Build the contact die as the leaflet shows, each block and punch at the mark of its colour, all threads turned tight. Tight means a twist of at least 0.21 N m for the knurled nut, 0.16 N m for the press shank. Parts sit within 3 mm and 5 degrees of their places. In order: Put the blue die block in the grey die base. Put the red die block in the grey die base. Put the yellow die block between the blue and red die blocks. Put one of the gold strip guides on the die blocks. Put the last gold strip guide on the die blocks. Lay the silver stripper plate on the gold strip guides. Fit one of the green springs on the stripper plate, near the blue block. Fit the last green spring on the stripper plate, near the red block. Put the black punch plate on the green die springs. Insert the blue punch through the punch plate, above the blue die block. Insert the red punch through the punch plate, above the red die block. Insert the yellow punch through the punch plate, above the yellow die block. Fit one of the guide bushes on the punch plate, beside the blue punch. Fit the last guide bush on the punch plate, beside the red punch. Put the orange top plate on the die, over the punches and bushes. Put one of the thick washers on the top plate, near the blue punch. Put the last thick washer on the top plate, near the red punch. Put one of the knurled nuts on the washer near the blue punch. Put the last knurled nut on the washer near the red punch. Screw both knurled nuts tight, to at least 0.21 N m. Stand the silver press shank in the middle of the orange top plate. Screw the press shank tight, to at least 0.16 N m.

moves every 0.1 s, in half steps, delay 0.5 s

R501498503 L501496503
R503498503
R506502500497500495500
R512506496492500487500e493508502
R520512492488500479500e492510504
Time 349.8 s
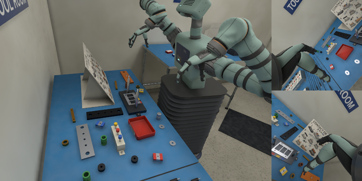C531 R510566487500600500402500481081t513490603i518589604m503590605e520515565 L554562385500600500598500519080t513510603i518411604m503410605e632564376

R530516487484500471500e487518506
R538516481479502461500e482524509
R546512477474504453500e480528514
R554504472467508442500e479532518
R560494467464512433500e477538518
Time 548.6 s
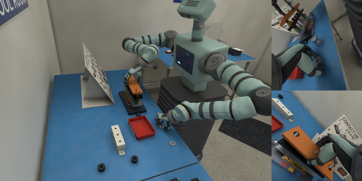C531 R504614463500600500405500469050t513508605i516570605m502570605e494579537 L545650412500600500576500435014t514480591i514444591m505462553e611565361

R502492501502500501500
R502492501504498502500
hold
R504492502502498501500
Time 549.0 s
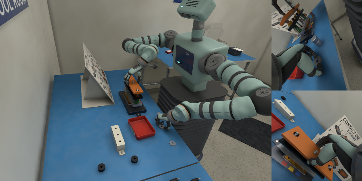C531 R504614463501600500406500467050t513508605i517570605m502570605e494580538 L545650412500600500576500435014t514480591i514444591m505462553e611565361

R503494504
R501498503
R501502503
R503504504
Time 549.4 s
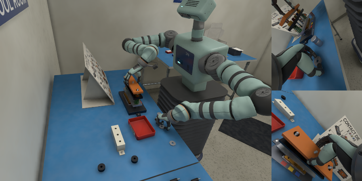C531 R504614463500600501406500466050t513508605i517570605m502570605e494580537 L545650412500600500576500435014t514480591i514444591m505462553e611565361

R503502504
R502498501
Rt502542486
hold
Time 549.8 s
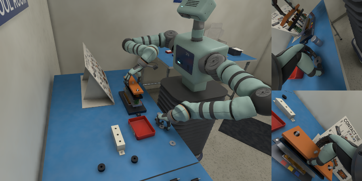C531 R504614463500600502406500466050t513508605i517570605m502570605e494580537 L545650412500600500576500435014t514480591i514444591m505462553e611565361

hold
Rt500522497i501486499m501492499
Rt501500500i500499500m500499500
Rt500499500i500501500m500501500
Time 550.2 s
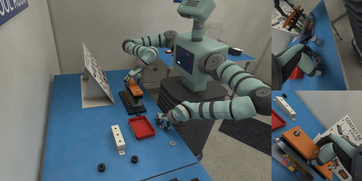C531 R504617463500600502406500466050t513508605i517570605m502570605e495582537 L545650412500600500576500435014t514480591i514444591m505462553e611565361

Rt500499500i499501500m500501500
Rt500499500i500502500m500502500
Rt500498500i500502500m500503500
Rt500492499i500508500m500508500
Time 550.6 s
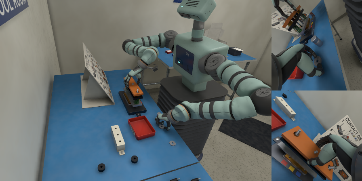C531 R504616463500600502406500466051t512508605i517571605m503571606e495582537 L545650412500600500576500435014t514480591i514444591m505462553e611565361

Rt500494500i501507500m500506500
Rt500497500i501503500m501503500
Rt500501500i501499499m501499499
R503490504t500501500i500499500m501500500
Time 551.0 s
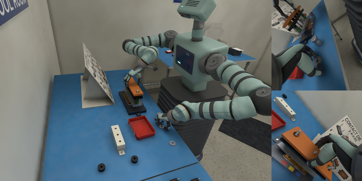C531 R504616463500600502406500466056t513505605i517573605m503573606e495582537 L545650412500600500576500435014t514480591i514444591m505462553e611565361

R503478504
R501464503m500501500e497478496
R501452503e497468496
R502456501e497468496
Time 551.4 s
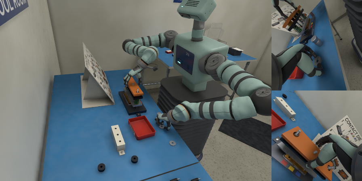C531 R504616463500600502406500466067t512499604i517579605m503579606e495582537 L545650412500600500576500435014t514480591i514444591m505462553e611565361

R502474501e499482497
R501490503e498496499
Re500502500
R501496503
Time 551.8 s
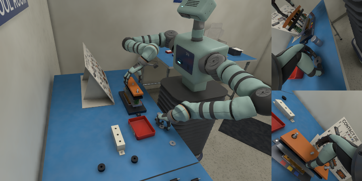C531 R504611463500600502406500466066t512500604i517578605m504579605e494578537 L545650412500600500576500435014t514480591i514444591m505462553e611565361

hold
hold
Ri500501500
Rt500498500i501504500m500502500
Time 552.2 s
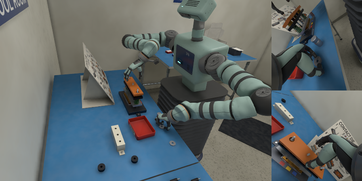C531 R504606463500600502406500466066t512500604i517578605m504579605e494573536 L545650412500600500576500435014t514480591i514444591m505462553e611565361

Rt500494500i502507500m501505500
Rt500491499i502509499m501509500
Rt500492499m502509500
Ri501503499
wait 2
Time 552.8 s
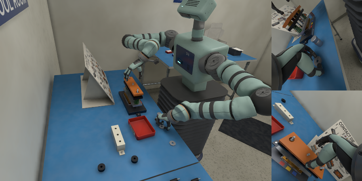C531 R504606463500600502406500466069t512499604i518581605m504580605e494573537 L545650412500600500576500435014t514480591i514444591m505462553e611565361

hold
R490486515499496502500 L501486503
R476478530499492502500 L500468504
R457482554500484500500e498540571 L492440516
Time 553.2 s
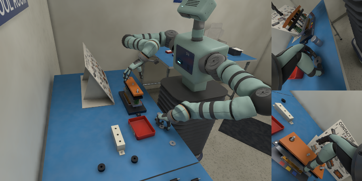C531 R504606463500600502406500466081t512490603i520588605m505589605e494573537 L545650412500600500576500435014t514480591i514444591m505462553e611565361

R436490578501478498500e508568596 L481416533
R422494593498474499500 L462398562500502500500
R417498599498470499500 L445390587500504500500
R414500600500470500500e540560603 L434390601500504500500
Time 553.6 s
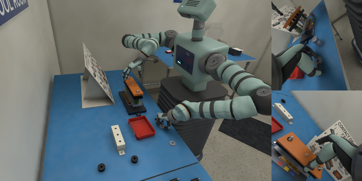C531 R502604465499600502407500464081t512489603i520587605m506590605e494573538 L545649412500600500576500435014t514479591i514444592m505462553e611565362

R412498599501470503500e543548584 L429394605502504501500
R412498599501470503500e540536572 L427412609502504501500
R417498599500470500500e533524555 L429434610500504500500
R426498588500472500500e525516535 L429460610500504500500e362494565
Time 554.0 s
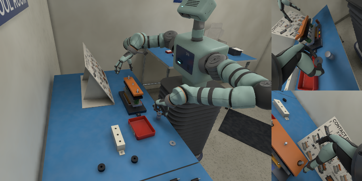C531 R488603482500600501415500448081t512489603i520587605m506590605e495585558 L539630422500600500575500434013t514479591i514444592m505462553e609559362

R438498574501476503500e515508519 L426480611501504503500
R460496549501484503500e505504507 L427494609501504503500
R481496524502492501500 L432498605
R494496508 L440500588504502502500
